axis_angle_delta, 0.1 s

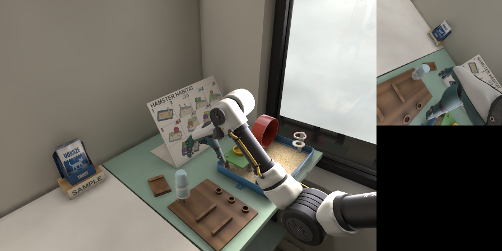R 578 -242 199, 1 -10 -100, 95 32 -2, 96, tips 15 -9 124, 24 102 125, 6 102 125, -10 40 66, -22 39 60. Base. Camera 140 236 689, 63 -59 -50, -71 -70 -7

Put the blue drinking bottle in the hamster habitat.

position: 3.1 4.6 -0.1; rotation: 0.59 0.08 0.80 5.6; thumb: 0.0 0.0 0.0; index: 0.0 0.0 0.0; middle: 0.0 0.0 0.0; ring: 0.0 0.0 0.0; little: 0.0 0.0 -0.1
base: 0.0 0.0 0.0
